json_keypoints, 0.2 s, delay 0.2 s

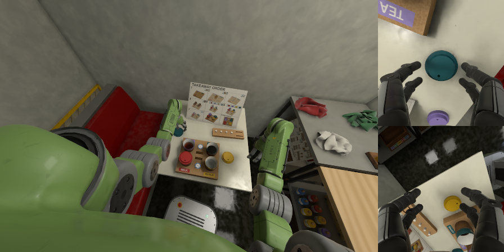R 516 -246 154, 0 0 -100, -95 32 0, 79, tips 19 -48 146, 18 48 147, -18 48 147, -18 -48 147. L 584 282 47, 0 0 -100, -47 88 0, 79, tips 19 48 147, 18 -48 147, -18 -48 147, -18 48 147. Base. Camera 103 24 854, 54 19 -82, 33 -95 0
{"right": {"points": [516.3, -245.5, 274.2, 563.3, -261.6, 154.1, 469.1, -229.4, 154.2], "thumb": [18.5, -47.6, 146.5], "index": [18.4, 47.9, 146.6], "middle": [-18.4, 47.8, 146.6], "ring": [-18.4, -47.8, 146.8]}, "left": {"points": [584.9, 282.4, 167.3, 561.3, 326.3, 47.4, 607.6, 238.6, 47.3], "thumb": [18.6, 47.5, 146.8], "index": [18.4, -47.7, 146.8], "middle": [-18.4, -47.6, 146.8], "ring": [-18.4, 47.6, 146.9]}, "base": [0.0, 0.0, 0.000]}

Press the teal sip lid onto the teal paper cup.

{"right": {"points": [516.3, -245.2, 274.2, 563.4, -261.4, 154.1, 468.8, -229.0, 154.3], "thumb": [18.5, -47.2, 146.5], "index": [18.4, 48.2, 146.6], "middle": [-18.4, 48.4, 146.6], "ring": [-18.4, -48.2, 146.8]}, "left": {"points": [584.0, 282.9, 139.8, 565.3, 318.2, 19.8, 602.7, 247.5, 19.8], "thumb": [18.6, 36.3, 146.8], "index": [18.4, -36.6, 146.8], "middle": [-18.4, -35.5, 146.8], "ring": [-18.4, 36.5, 146.9]}, "base": [0.1, -0.1, 0.000]}
